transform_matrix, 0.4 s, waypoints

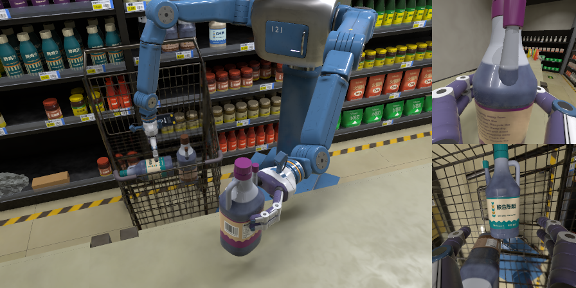R 483 -430 654, 0 0 -100, -72 -69 0, 114, tips 0 -66 145, 12 65 147, -12 65 146. L 898 169 983, 94 -35 -1, -35 -94 0, 73, tips 0 44 145, 12 -46 146, -12 -46 146. Camera 1337 375 1499, -70 -41 -59, -49 87 -3
right matrix: 0.691 -0.723 -0.001 0.483 -0.723 -0.691 0.004 -0.430 -0.003 -0.002 -1.000 0.654; gripper: 0.114; thumb: 0.000 -0.066 0.145; index: 0.012 0.065 0.147; middle: -0.012 0.065 0.146
left matrix: 0.012 -0.348 0.937 0.898 0.000 -0.937 -0.348 0.169 1.000 0.005 -0.011 0.983; gripper: 0.073; thumb: 0.000 0.044 0.145; index: 0.012 -0.046 0.146; middle: -0.012 -0.046 0.146

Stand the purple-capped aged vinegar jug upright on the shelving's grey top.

right matrix: 0.685 -0.728 0.002 0.484 -0.728 -0.685 0.000 -0.430 0.002 -0.001 -1.000 0.614; thumb: 0.000 -0.067 0.145
left matrix: 0.023 -0.349 0.937 0.897 0.002 -0.937 -0.350 0.170 1.000 0.010 -0.021 0.976; gripper: 0.078; thumb: 0.000 0.047 0.145; index: 0.012 -0.050 0.146; middle: -0.012 -0.050 0.147
